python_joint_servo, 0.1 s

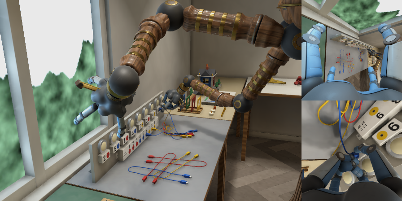R joints 15 24 14 82 14 -69 -31, 831 -507 110, 64 -1 -77, 77 1 64, 0, tips 0 17 154, 23 0 179, 0 -23 110, -22 0 178. L joints -5 103 112 104 -61 -114 57, 704 454 439, 61 -61 -51, 56 -13 82, 195, tips 0 110 179, 110 0 179, 0 -110 179, -110 0 179. Torso joints 423. Base. Camera 186 1276 747, 37 -88 -29, -93 -38 -3
right.servo_j([0.264, 0.411, 0.245, 1.425, 0.243, -1.205, -0.540])
right.gripper.move(0.000)
right.move_thumb(0.000, 0.017, 0.154)
right.move_index(0.023, 0.000, 0.179)
right.move_middle(0.000, -0.023, 0.110)
right.move_ring(-0.022, 0.000, 0.178)
left.servo_j([-0.083, 1.798, 1.946, 1.820, -1.068, -1.986, 1.000])
left.gripper.move(0.195)
left.move_thumb(0.000, 0.110, 0.179)
left.move_index(0.110, 0.000, 0.179)
left.move_middle(0.000, -0.110, 0.179)
left.move_ring(-0.110, 0.000, 0.179)
torso.move(0.423)
base.move(0.000, 0.000, 0.000)

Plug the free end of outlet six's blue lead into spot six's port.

right.move_thumb(0.000, 0.023, 0.146)
right.move_middle(0.000, -0.026, 0.114)
